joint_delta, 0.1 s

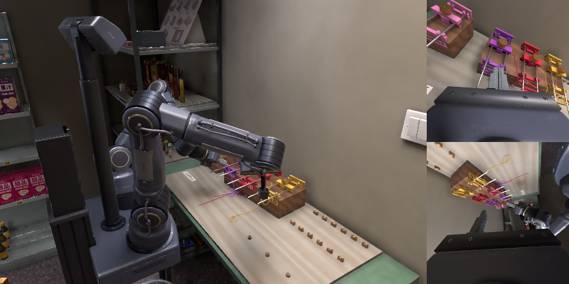R joints 27 -4 -10 101 35 83 -109, 369 -318 1081, 37 70 -62, -89 46 -1, 50. L joints -3 44 51 124 -111 79 -43, 463 13 951, 82 5 -57, 24 -93 26, 0. Torso joints 451. Base. Camera -165 -977 1522, 47 80 -37, 86 -51 -2

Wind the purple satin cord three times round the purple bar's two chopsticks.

R500500500499500500501500 L582446508576471458519499
